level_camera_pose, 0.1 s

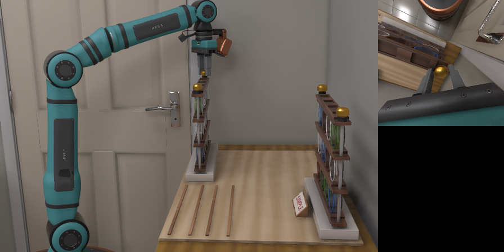R 52 239 1871, 0 100 0, -50 0 87, 38. Camera 560, -1 23 97, 100 3 0
R513560718500600500450500587038

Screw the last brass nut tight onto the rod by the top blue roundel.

R513560718500600500409500542038
